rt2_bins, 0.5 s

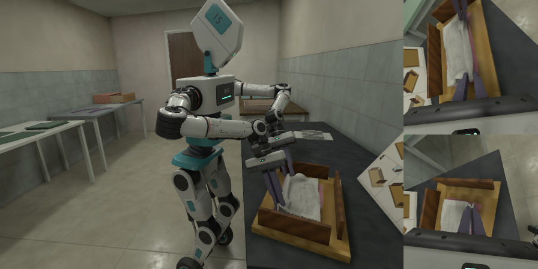R 494 -330 879, 42 -23 -88, -91 -7 -42, 6. L 482 -109 881, 40 -43 -81, -91 -5 -42, 17. Base. Camera 611 -963 1321, -52 80 -30, 85 53 -5

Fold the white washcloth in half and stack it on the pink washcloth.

0 128 128 128 128 128 128 204 128 128 128 128 128 128 205 128 128 128
